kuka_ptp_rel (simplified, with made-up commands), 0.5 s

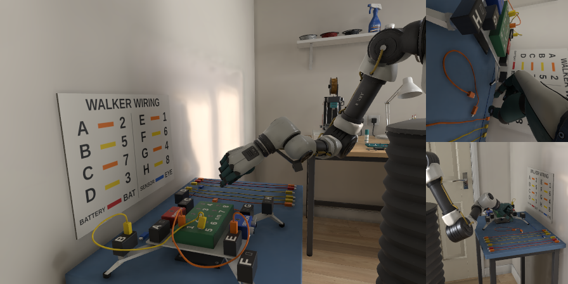R joints -7 27 110 -13 -59 -7, 435 -451 81, 14 -68 -72, 98 17 3, 10, tips 15 29 124, 15 64 125, 7 44 74, -10 41 66, -21 39 59. Torso joints 370. Base. Camera 903 97 324, -60 -78 -16, -79 61 -4

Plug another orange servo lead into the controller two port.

PTP_REL {A1 -6.01, A2 3.24, A3 0.41, A4 5.40, A5 12.52, A6 -9.90}
GRIP(9.9)
